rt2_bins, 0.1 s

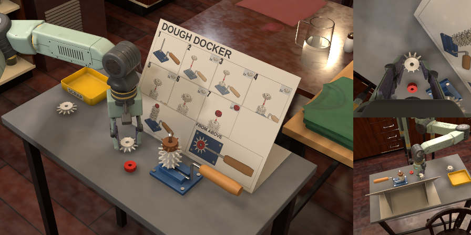R 592 -197 851, 0 0 -100, 63 -77 0, 44. Camera -169 -798 1723, 66 39 -64, 52 -85 1

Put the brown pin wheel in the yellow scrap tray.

0 128 128 133 128 128 128 151
